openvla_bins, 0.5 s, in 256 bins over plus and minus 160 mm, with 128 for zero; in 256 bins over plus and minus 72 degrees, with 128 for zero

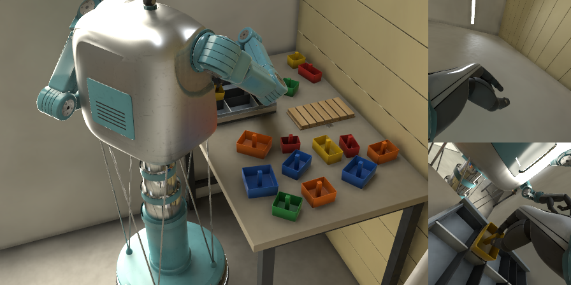R 0 -218 1869, -18 68 71, -94 10 -34, 2, tips 15 34 124, 16 57 126, 6 45 63. L -240 -413 1834, 60 -43 67, -3 83 56, 11, tips 15 -29 124, 15 -65 125, 6 -44 74. Base. Camera 1107, -3 -78 -62

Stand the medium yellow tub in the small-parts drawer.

118 144 148 118 140 113 0 128 128 128 128 128 128 128 128 128 128 128 128 128 128 128 29 128 128 128 128 128 128 128 128 128 128 128 128
